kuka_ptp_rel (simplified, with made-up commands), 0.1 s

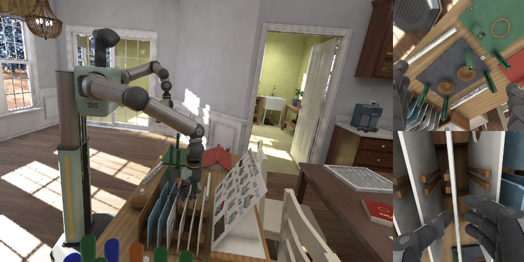R joints 91 47 -124 62 -64 18 -60, 570 -476 147, -7 1 -100, -97 22 7, 15, tips 0 -17 145, 23 15 147, 0 15 147, -23 15 147. L joints 117 42 -108 126 -70 12 25, 454 138 361, 9 -13 -99, 86 51 1, 126, tips 0 76 145, 23 -74 147, 0 -74 147, -23 -74 147. Torso joints 798. Base. Camera 461 -1363 709, 13 95 -27, 99 -11 9

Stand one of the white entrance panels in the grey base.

R: GRIP(13.3)
R: SET_index({index_x 0.0, index_y -2.3, index_z -0.1})
R: SET_middle({middle_x 0.0, middle_y -2.3, middle_z -0.1})
R: SET_ring({ring_x 0.0, ring_y -2.3, ring_z -0.1})
